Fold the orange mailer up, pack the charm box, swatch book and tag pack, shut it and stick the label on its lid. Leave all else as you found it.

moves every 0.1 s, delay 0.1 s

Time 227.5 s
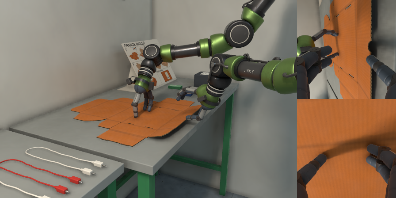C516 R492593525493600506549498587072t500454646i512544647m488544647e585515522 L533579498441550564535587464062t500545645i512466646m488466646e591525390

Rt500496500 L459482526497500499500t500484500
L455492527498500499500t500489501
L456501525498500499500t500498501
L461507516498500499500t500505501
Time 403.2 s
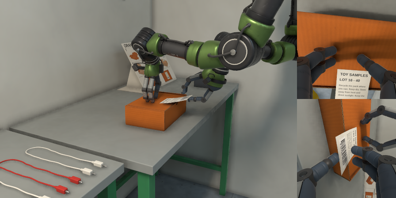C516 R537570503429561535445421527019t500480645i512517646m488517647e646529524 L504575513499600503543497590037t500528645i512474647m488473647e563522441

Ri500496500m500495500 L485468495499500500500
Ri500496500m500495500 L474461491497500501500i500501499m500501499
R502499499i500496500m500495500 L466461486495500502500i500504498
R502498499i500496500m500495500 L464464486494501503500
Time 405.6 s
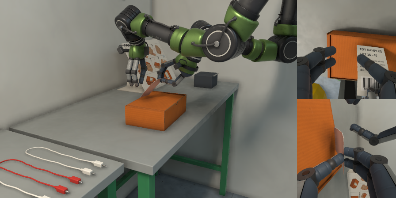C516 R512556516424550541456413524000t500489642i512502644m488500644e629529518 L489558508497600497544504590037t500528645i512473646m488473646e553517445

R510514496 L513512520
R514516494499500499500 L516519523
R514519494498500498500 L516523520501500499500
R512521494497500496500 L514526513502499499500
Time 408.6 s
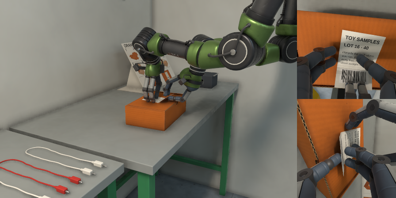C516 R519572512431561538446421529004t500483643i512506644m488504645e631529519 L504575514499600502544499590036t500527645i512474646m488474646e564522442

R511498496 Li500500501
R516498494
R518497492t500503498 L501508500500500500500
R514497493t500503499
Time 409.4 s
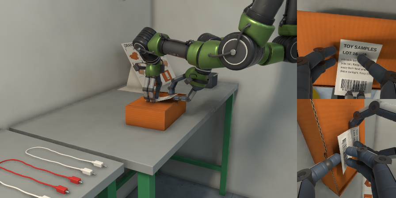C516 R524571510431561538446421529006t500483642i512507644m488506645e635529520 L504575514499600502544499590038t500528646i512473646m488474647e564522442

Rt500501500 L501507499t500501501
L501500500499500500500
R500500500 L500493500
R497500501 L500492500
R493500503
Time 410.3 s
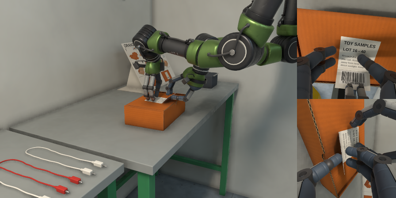C516 R521571512431561538446421529004t500484642i512507644m488506645e633529519 L504573514499600501544500590038t500528646i512474647m488473647e564522442

L499505501499500500500
R496500502 L498509501
L499513501
Rt500498501 L500513500
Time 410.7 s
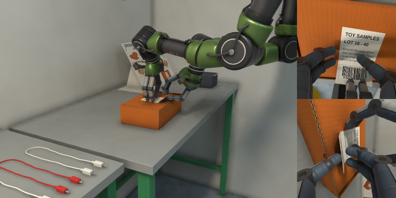C516 R518571513431561538446421529006t500483643i512507644m488506645e631529518 L504574514499600500544500590037t500527646i512473646m488474647e563522442

L501512499t500501500
Rt500499500
Lt500502501m500499500
Rt500501499 Lt500502501i500500501
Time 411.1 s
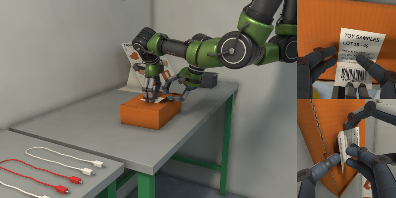C516 R518571513431561538446421529008t500481644i512507644m488506645e631529518 L504575514498600501544500590036t500526645i512473646m488474646e563521443

hold
Lt500503502m500499501
R500500500t500501499 L501505498
Rt500502499 L500495499
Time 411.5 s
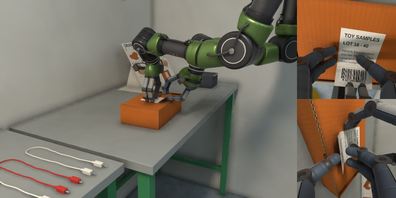C516 R518571513431561538446421529007t500482643i512507644m488506645e631529518 L504575514498600501544500590036t500526645i512473646m488474646e563521443

L494490502501501499500t500504502
L484490507503501498500
L481496508505501498500t500500499
L486506506t500498499
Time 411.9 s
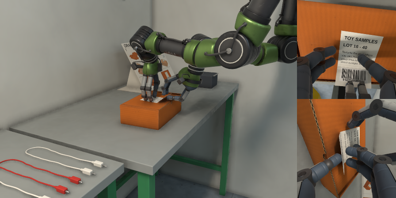C516 R518571513431561538446421529005t500484642i512507644m488506645e631529518 L501573515500600502544498590040t500529647i512473647m488473647e561521444

R500499501 L493511503m500501500
R496499502t500500501 L498508501
R493500504
R490500505t500499501 L501506500
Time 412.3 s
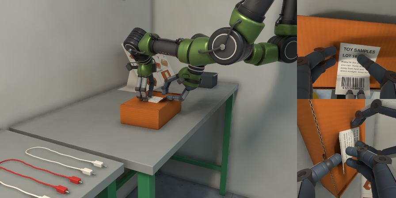C516 R518571513431561538446421529005t500484642i512507644m488506645e630529518 L498575517501600505544495589037t500528646i512474646m488474647e558519445

R488501506 L501506500500500499500
R488502506t500495502
R490503505500501500500t500493503
R493503503t500491503
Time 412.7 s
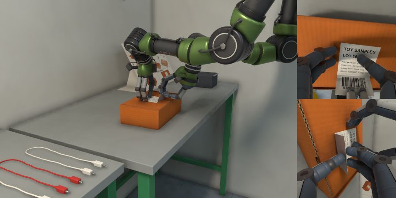C516 R515571515431561538446421529001t500489641i512507644m488506645e627529518 L498575517500600505544496590037t500528646i512474646m488474646e557518445

Rt500490504 Li500498501
Rt500489504 Lm500499500
Rt500488504m500498499
Rt500487504i500499499
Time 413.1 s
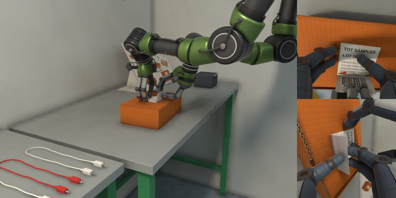C516 R513570516431561539447421530002t500488641i512508645m488507645e626529518 L498575517500600505544496590037t500528646i512474646m488474646e557518446

R501504500t500487506i500500502m500503502
R505505498t500490505i500500502 Lm500500501
R510506495t500492504i500499502 L500504499
R513507494i500496501 L497497492499500500500i500498502
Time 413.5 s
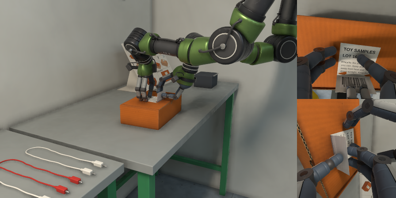C516 R513570516431561539447421530005t500486643i512508646m488508646e626529518 L498575517500600505544496590037t500528646i512474646m488473646e557518446

R513506494t500499501i500498499m500496498 L492490483497500501500
R509504496i500498498m500495498 L486488470495500502500i500497502
R506501497t500505499i500498498m500494498 L482491462494500503500i500499500
Rt500505499i500498499 L486503466i500501499
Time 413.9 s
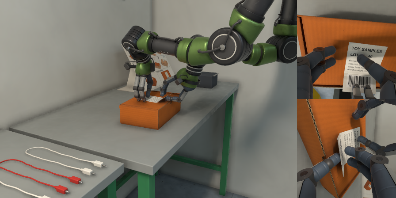C516 R516572514431561539446421530005t500483644i512505646m488507646e629529518 L495573513499600502544499590038t500528646i512472648m488473647e557519444

Rt500505498i500497499m500497499 L492512477
R501497499500500501500t500505498i500496499m500497499 L497513489i500501499
R500496500t500505498i500496499m500496499
R500494501501500502500
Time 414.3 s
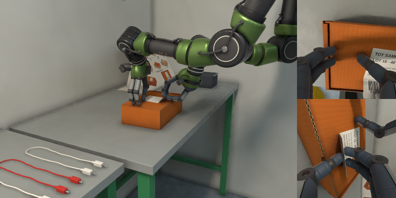C516 R517572513431561539447421529000t500487643i512503645m488503645e630529518 L491575504498600498544502590038t500528646i512473647m488473647e557520441

R499494501501500502500t500506498i500496498m500495498
R499496501501500502500t500507498i500495498m500494498 L500504499498500500500
Rt500508497i500494497m500494497
R500499500t500509497i500493497m500493497
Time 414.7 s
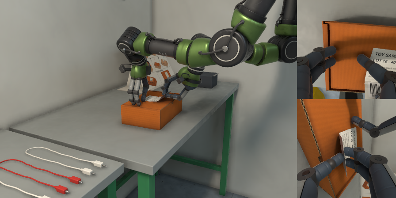C516 R517570513430559539448419529000t500488643i512502645m488502645e631529518 L491575504498600499545502589038t500528645i512473647m488473647e557519441

Rt500509496m500492496
Rt500510496i500492496
Rt500511496i500491496m500491496
R500497501501499501500t500511495m500490495
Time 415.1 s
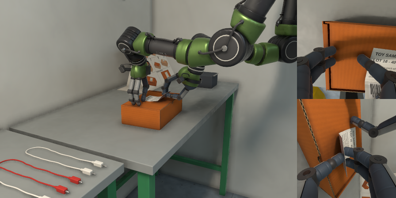C516 R517570513429559539449419529000t500489643i512502645m488502645e631529518 L491575504498600498545502589038t500528645i512473647m488473647e556519442

R499491501502496502500t500512495i500490495 Lt500499501
R498486502502495504500t500513494i500489495m500489495
R496483503502495505500m500488494
R495482503502497505500t500514493i500488494
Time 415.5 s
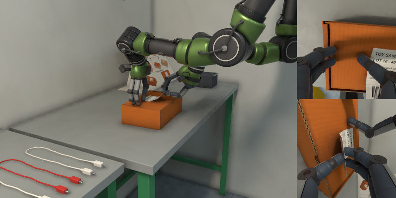C516 R517568514427557538449418526000t500489643i512502645m488501645e632529519 L491575504498600498545502589038t500528646i512473647m488473647e556519442

R495480503503499505500t500516492i500487493m500488494 Lt500499500
R495479503502500504500 L500505498
R493479503502500503500t500517492i500486492m500486493
R490479504
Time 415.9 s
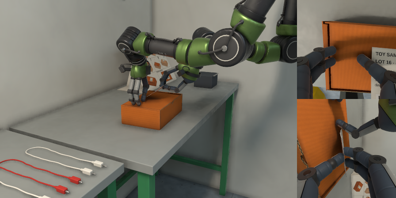C516 R515561515423552537454414523000t500489643i512501645m488501645e632529519 L491575504498600499545502589038t500528645i512473647m488473647e556519442

R489478505
R490481504500500501500 Lt500498501
hold
hold
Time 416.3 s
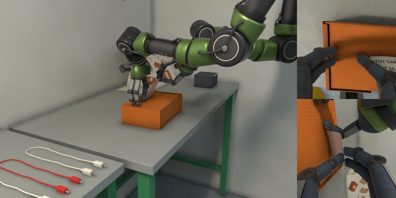C516 R511554517422550538455413522000t500489643i512501645m488501645e629529518 L491575504498600499545502589038t500528645i512473647m488473647e556519442

hold
Lt500498500
hold
hold
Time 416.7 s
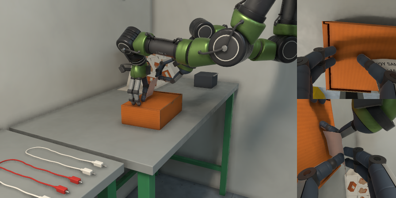C516 R511553517422550538455413522000t500489643i512501645m488501645e628529518 L491575504498600499545502589038t500528646i512473647m488473647e556519441

R500500500
hold
R499500500
hold
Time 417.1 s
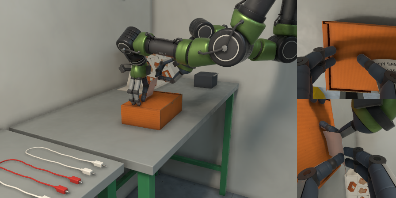C516 R511553517422550538455413522000t500489643i512501645m488501645e628529518 L491575504498600499545502589038t500528646i512473647m488473647e556519442

hold
hold
L497497495498498501500
L494490492
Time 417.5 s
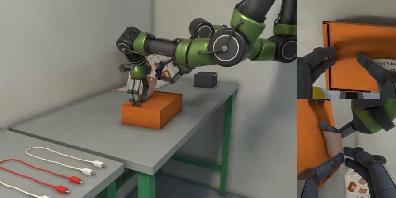C516 R510553517422550538455413522000t500489643i512501645m488501645e628529518 L491575504498600499545502589038t500528646i512473647m488473647e556519442

L487482487
L481476487499499501500t500501500
L478471497
L478470508
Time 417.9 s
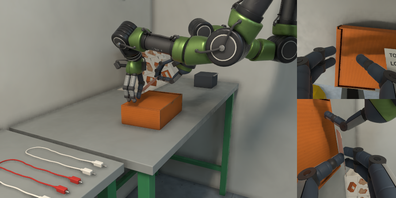C516 R510553517422550538455413522000t500489643i512501645m488501645e628529518 L486569500497600497543504590036t500526646i512473647m488473647e555519441

L485478512
hold
L498496503
hold
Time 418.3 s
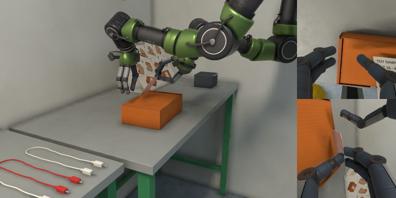C516 R510553517422550538455413522000t500489643i512501645m488501645e628529518 L481563503497600497543504590037t500527646i512473647m488473647e549515444

hold
hold
R495504503 L501499500
R490508506
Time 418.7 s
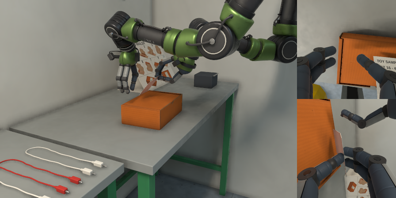C516 R510553517422550538455413522000t500489643i512501645m488501645e628529518 L481562503497600497543504590037t500527646i512473647m488473647e549515444

R490511505
R494513503
R501514500
R506515498 L503499502
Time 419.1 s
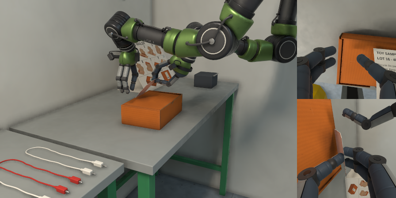C516 R507557518422550538455413522000t500489643i512501645m488501645e626529518 L481562503497600497543504590037t500527646i512473647m488473647e549515444

R511517495500500499500 L510501517
R513519494499500497500 L518504533
R513521494498500495500 L524509541
R512523495497500493500t500516492i500485492m500485492 L527514539501500500500
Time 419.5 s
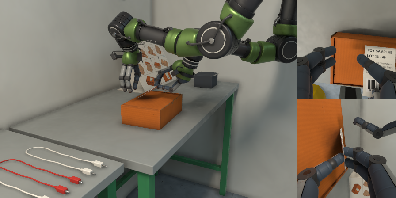C516 R510563517423551537454414522000t500489643i512501645m488501645e629529518 L484563509497600497543504590037t500527646i512473647m488473647e549514446

R510524496496500492500 L528519528502500499500
R507523497496500492500 L526523516
R504516498497500494500 L519524506502500499500
L511522501
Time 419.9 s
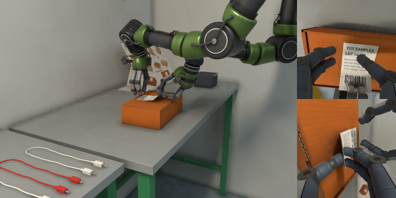C516 R513571516428559535447420526000t500489643i512501645m488501645e629529518 L493570518498600498543503590037t500527646i512473647m488473647e553515449

L506521499
L504519499
L503514499
hold
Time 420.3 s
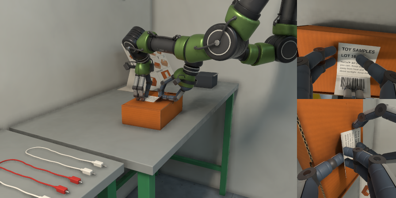C516 R513573516429561535445421526000t500489643i512501645m488501645e628529518 L494575519498600500543501590035t500525645i512473647m488473647e555516449

L502513497t500503501m500501500
hold
Lt500504502
Lt500504502
R500499500499500499500t500508496i500492496m500492496
R500497500t500501500i500499500m500499500 Lt500505503
R500496500499500498500t500499500i500502500m500502500
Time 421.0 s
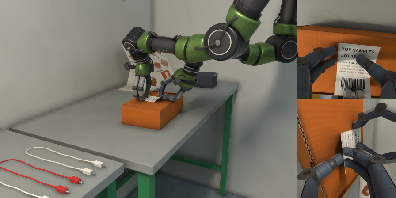C516 R513573516429561535445421527000t500489643i512501645m488501645e627529518 L494575519498600500543501590036t500526644i512473646m488473646e555516449

R500495500499500497500t500498500i500503500m500503500 Lt500506503i500501501
R500496500496500493500t500497500i500504500m500504500 Li500501501
R501498500493500485500t500494500i500511501m500511501 Lt500507503m500502500
R502499499489500479500t500492500i500512501m500512501
